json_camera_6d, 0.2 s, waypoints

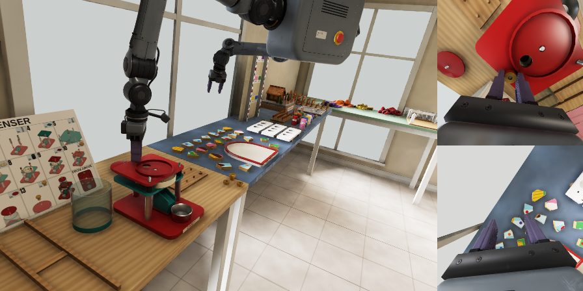R -27 -332 1650, -21 72 66, 96 2 29, 57. L -270 33 904, -12 93 36, 13 37 -92, 26. Base. Camera 550, 12 -93 -35
{"right": {"position": [-0.027, -0.332, 1.650], "rotation": [-0.194, -0.692, 0.695, 0.958, 0.019, 0.287], "gripper": 0.057}, "left": {"position": [-0.270, 0.033, 0.904], "rotation": [0.984, 0.062, 0.169, 0.135, 0.371, -0.919], "gripper": 0.026}, "base": [0.000, 0.000, 0.000]}

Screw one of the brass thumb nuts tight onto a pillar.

{"right": {"position": [-0.027, -0.332, 1.650], "rotation": [-0.194, -0.692, 0.695, 0.958, 0.019, 0.287], "gripper": 0.057}, "left": {"position": [-0.270, 0.033, 0.905], "rotation": [0.975, 0.039, 0.218, 0.188, 0.374, -0.908], "gripper": 0.012}, "base": [0.000, 0.000, 0.000]}
